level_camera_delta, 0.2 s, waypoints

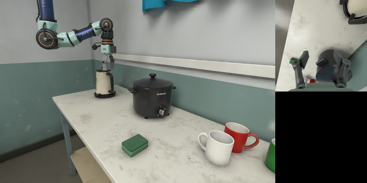R -172 121 824, 0 100 0, 32 0 95, 76. Base. Camera 396, 0 31 95, 100 -1 0

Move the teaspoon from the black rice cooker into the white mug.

R500500499500500500500 B499445548
